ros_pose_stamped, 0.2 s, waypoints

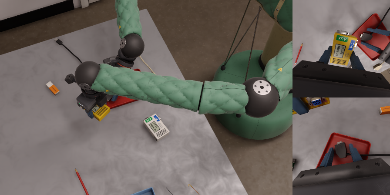R 912 -6 873, 64 24 -73, 34 -94 0, 48. L 992 75 962, 0 0 -100, -94 -34 0, 54. Camera 1178 743 2213, -25 -43 -87, -86 50 0
right_pose: {position: {x: 0.9118, y: -0.0059, z: 0.8732}, orientation: {x: -0.915, y: -0.162, z: -0.363, w: 0.065}}
right_gripper: {position: 0.0478}
left_pose: {position: {x: 0.9921, y: 0.0753, z: 0.9620}, orientation: {x: -0.819, y: 0.573, z: 0.002, w: 0.001}}
left_gripper: {position: 0.0542}

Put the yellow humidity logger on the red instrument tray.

right_pose: {position: {x: 0.9037, y: -0.0096, z: 0.8953}, orientation: {x: -0.915, y: -0.162, z: -0.364, w: 0.065}}
left_pose: {position: {x: 0.9906, y: 0.0745, z: 0.9620}, orientation: {x: -0.819, y: 0.573, z: 0.002, w: 0.001}}
left_gripper: {position: 0.0443}
